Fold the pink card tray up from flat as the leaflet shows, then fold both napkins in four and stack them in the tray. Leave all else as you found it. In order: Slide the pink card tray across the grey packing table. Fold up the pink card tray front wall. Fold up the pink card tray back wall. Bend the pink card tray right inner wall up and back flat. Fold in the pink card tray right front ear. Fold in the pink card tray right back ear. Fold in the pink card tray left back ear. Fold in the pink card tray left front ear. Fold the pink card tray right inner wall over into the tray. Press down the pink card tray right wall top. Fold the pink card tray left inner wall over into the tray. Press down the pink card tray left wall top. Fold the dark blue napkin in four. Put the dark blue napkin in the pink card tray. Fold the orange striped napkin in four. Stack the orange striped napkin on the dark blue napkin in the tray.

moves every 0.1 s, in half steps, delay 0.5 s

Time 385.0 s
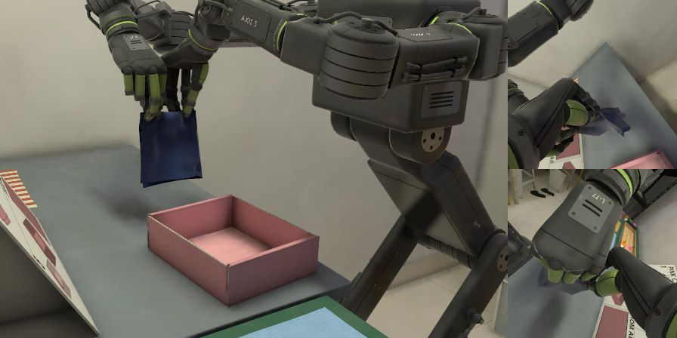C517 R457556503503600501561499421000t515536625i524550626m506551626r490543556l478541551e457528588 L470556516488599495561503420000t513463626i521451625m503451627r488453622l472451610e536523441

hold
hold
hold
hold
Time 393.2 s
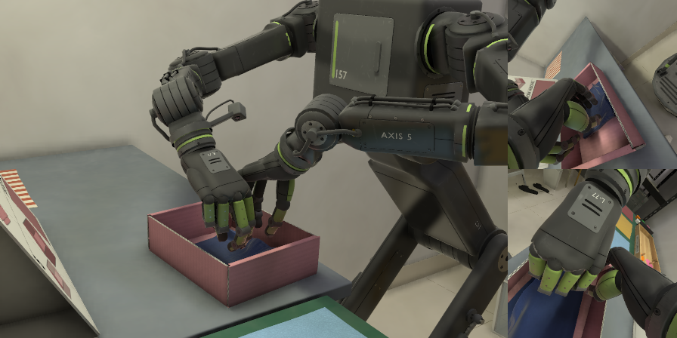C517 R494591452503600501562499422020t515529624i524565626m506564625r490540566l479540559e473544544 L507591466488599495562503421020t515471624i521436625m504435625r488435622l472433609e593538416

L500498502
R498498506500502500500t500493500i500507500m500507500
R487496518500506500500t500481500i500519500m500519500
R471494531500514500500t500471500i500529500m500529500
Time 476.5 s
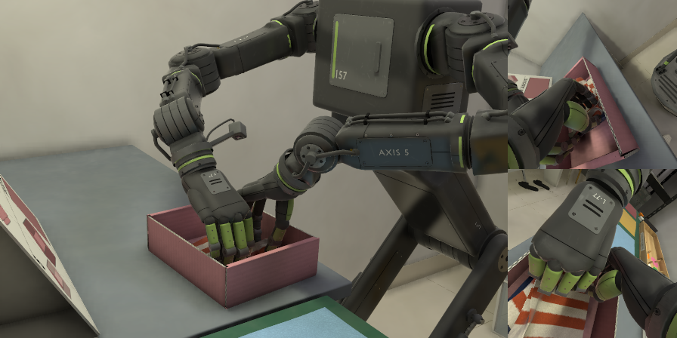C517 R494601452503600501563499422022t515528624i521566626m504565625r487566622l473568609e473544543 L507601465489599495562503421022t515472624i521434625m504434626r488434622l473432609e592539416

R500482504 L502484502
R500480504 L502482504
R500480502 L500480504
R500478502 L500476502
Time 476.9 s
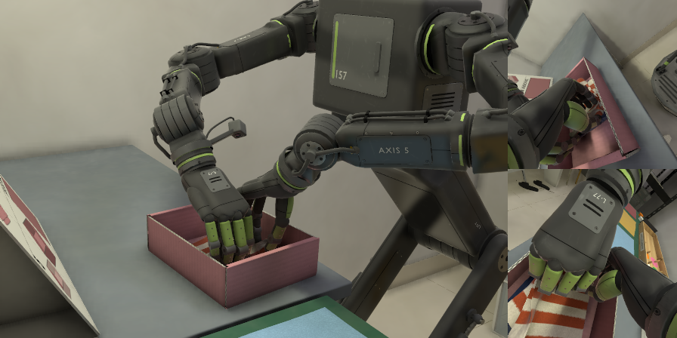C517 R494600452503600501563499422022t515528624i521566626m504565625r487566622l473568609e473543543 L507600465489599495562503421022t515472624i521434625m504434626r488434622l473432609e592538416

R502476504 L500474502
R500474504 L500474504
R500474502 L500476504
R500478502 L500478502
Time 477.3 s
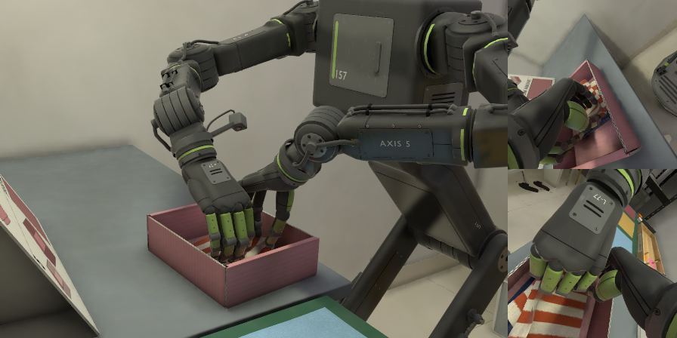C517 R494596452503600501563499422022t515528624i521566626m504565625r487566622l473568609e472541543 L507597465489599495562503422022t515472624i521434625m504434626r488434622l473432609e592537416

R502482502 L502482502
R500484504 L502486502
R500490504 L500490502
hold
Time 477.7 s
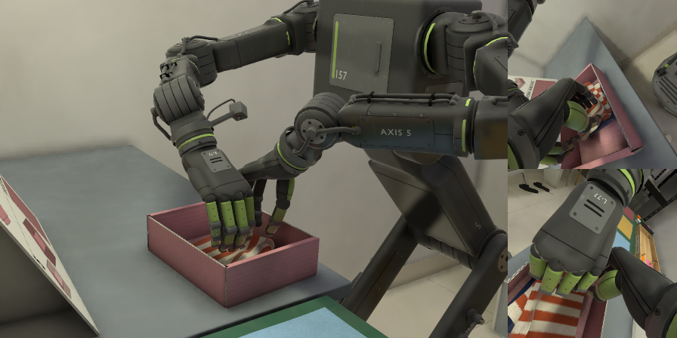C517 R494592452503600501563499422022t515528624i521566626m504565625r487566622l473568609e471539543 L507592465489599495562503421022t515472624i521434625m504434626r488434622l473432609e592536415

hold
R502498502
hold
hold
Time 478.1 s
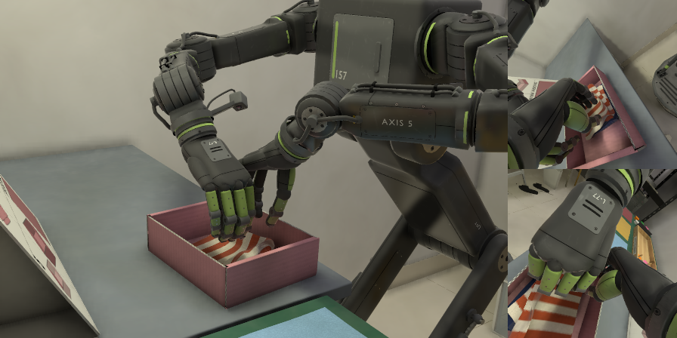C517 R494588452503600501563499422022t515528624i521566626m504565625r487566622l473568609e471537543 L507588465489599495562503421022t515472624i521434625m504434626r488434622l473432609e592534415

R490488504t500494500i500506499m500507500r500506500l500506500 Lt500495500i500505500m500506500r500505500l500505500
R480478507t500482500i500518499m500518500r500513500l500518500
R468468511t500471500i500528500m500529500r500529500l499523499e492480506 Li500506500m500506500r500505500l500505500
R460460513t500467499i500533499m500528502r500533500l499525494e490474510 Lt500497501i500506500m500505500r500505500l500505500
R455458521500502498500t500476499m500523500r500525499l501515494 Lt500497501l500504500e502494498
R453462533500504498500r500512499l501509496 L500498504t500498500i500501500m500501500
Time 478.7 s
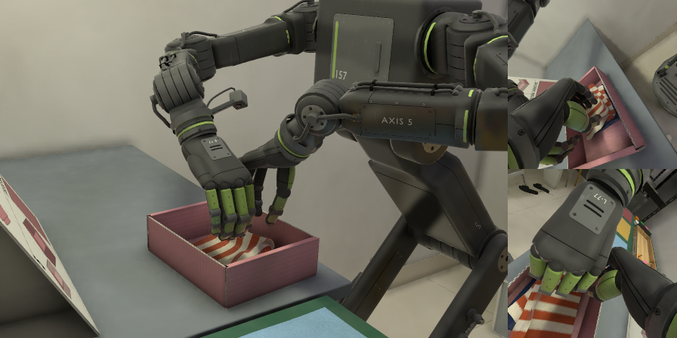C517 R494588452503600501563499422022t515528624i521566626m504565625r487566622l473568609e471537543 L507588465489599495562503421022t515472624i521434625m504434626r488434622l473432609e592534415

R449466545500506500500t500496499l500507497 L494496508502500502500t501493498i500504499m500502499
R448470556500506500500l499506497 L486498514504500504500t500498500i500501500m500500499
R448470558500506500500 L475496521506500506500
R448470560500506500500 L467494525508502506500
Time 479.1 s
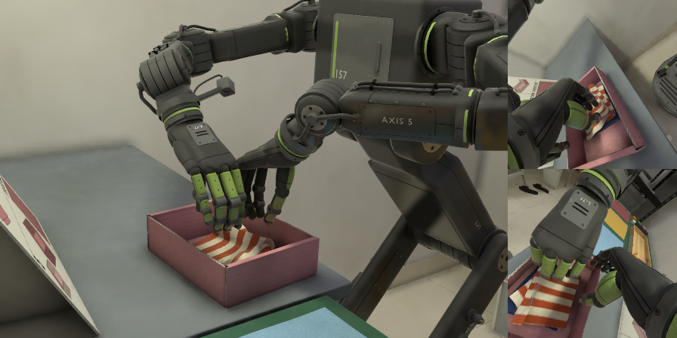C517 R488582454503600501563499422080t515500625i521596626m504594626r487595623l472594608e469533545 L507588465489599495562503421010t515467624i521441626m504442626r487440622l472438609e592534415

R450472559500508500500e480482555 L465494525508502506500i500499500m500500501
R452474561500510500500 L467496525508500508500
R456482567498514500500 L467502521508500508500
R462488573498516500500 L466510515508502506500
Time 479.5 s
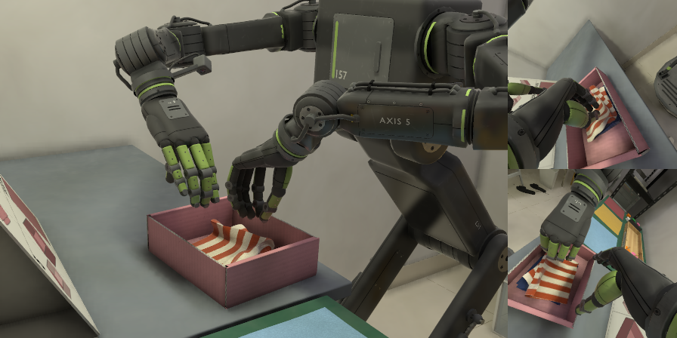C517 R477574462503600501559499420096t515487623i521606624m504606626r487607622l473603603e464531554 L506588467487599497562505422002t516461624i521445625m504444625r488443622l473441609e591534415

R464492575498518502500 L464512513506502506500
R462494575496518502500 L466514511506500506500
R462492575496518500500e500498584 L466512509506500508500
R466492571496518500500e504496578 L470514509506500506500
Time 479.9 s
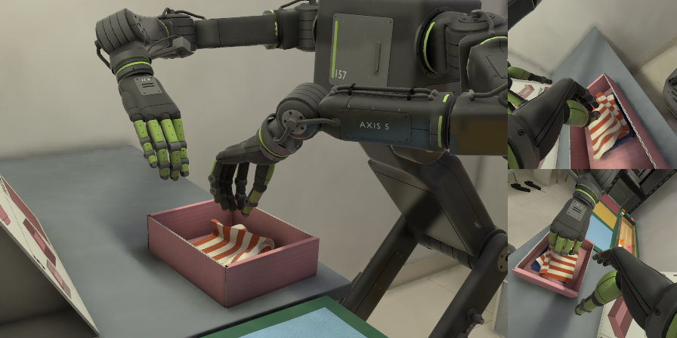C517 R465569475503600501554499416096t515488623i521606624m504606626r487607622l472605602e459528567 L498587472483598503561513422004t515463625i521444625m504443626r488443622l473441609e585536416

R474494559498516500500e506498562 L478518507504500504500
R481496543500510500500e505502540 L488522502
R491494520500504500500e503498518 L492520502
L496518500
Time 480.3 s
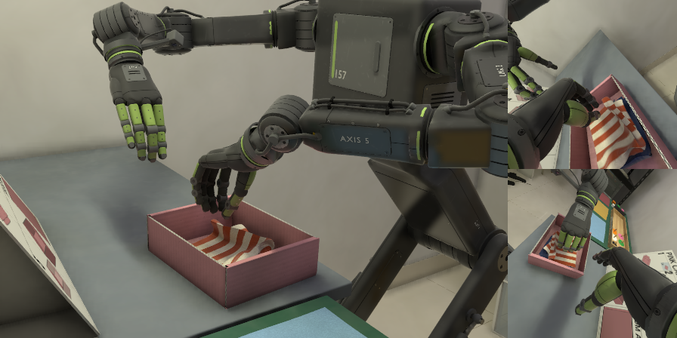C517 R457567491502600497543497410096t515488623i521606624m504606626r487607622l472605602e457528585 L490590475479597508559520422004t515463625i521444625m504444626r488443622l473441609e579541418

L502518502
R502498500 L506516504
L508514506
L508512506
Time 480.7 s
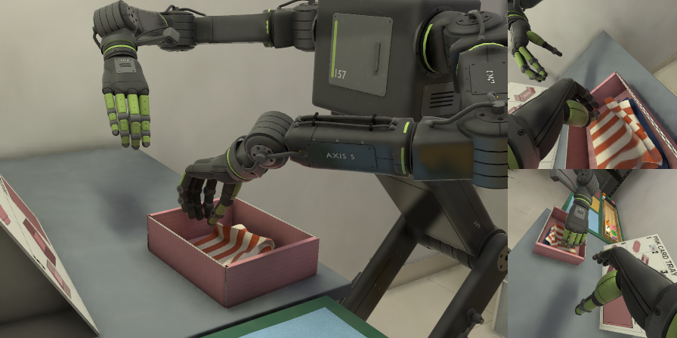C517 R450566503502600495532495406096t515488623i521606624m504606626r487607622l472605602e458528599 L484594476476596512558524422004t515463625i521444625m504444626r488443622l473441609e576544420

L510506508
L514502510e502494498
L514498512
L514498510
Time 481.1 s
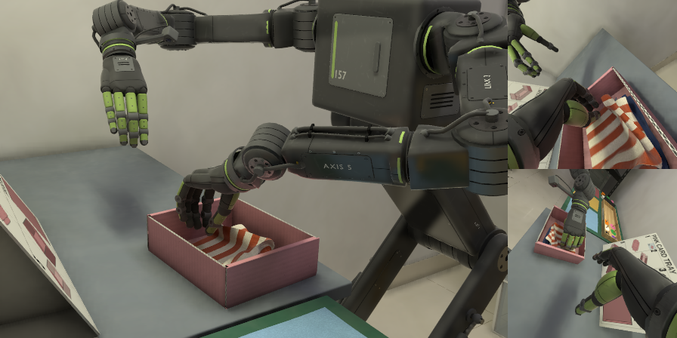C517 R450566504502600495532495405096t515488623i521606624m504606626r487607622l472605602e458527600 L484598476476596512558524422004t515463625i521444625m504444626r488443622l473441609e575547421

L514498510
L514498512
L514498512
L512498510
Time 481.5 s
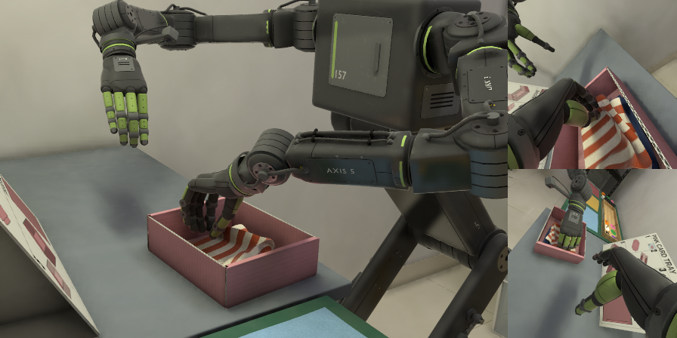C517 R450566504502600495532495405096t515488623i521606624m504606626r487607622l472605602e458527600 L486600478476596511558524422004t515463625i521444625m504444626r488443622l473441609e576547421

L512496508
L512496510
L512496510
L512498510
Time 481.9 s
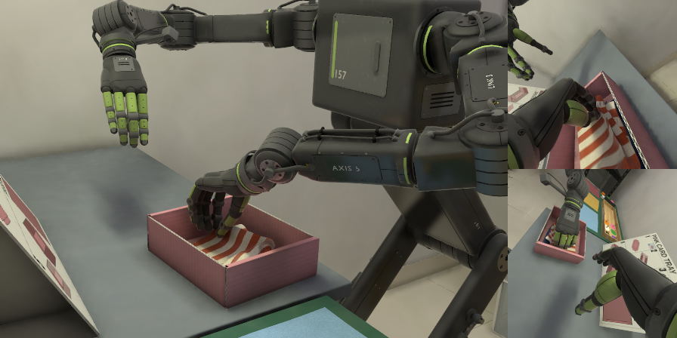C517 R450566504502600495532495405096t515488623i521606624m504606626r487607622l472605602e458527600 L489600480476596511558524422004t515463625i521444625m504444626r488443622l473441609e578546420

L512498510
L512498508
L510496508
L508498506
